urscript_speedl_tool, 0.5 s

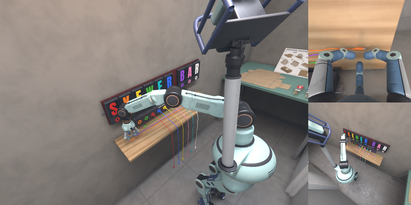R -260 806 758, 0 100 0, -99 0 -10, 22, tips 0 -19 133, 17 10 133, -16 9 132. Base. Camera 1661, -6 56 83, 99 10 0

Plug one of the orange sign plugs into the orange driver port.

speedl(in_tool([0.000, -0.001, 0.038, 0.00, 0.00, -0.01]), a=5)
rq_move(215)
set_thumb([0.000, 0.000, 0.000])
set_index([0.000, 0.000, 0.000])
set_middle([0.000, 0.000, 0.000])
set_base([0.000, 0.000, 0.000])
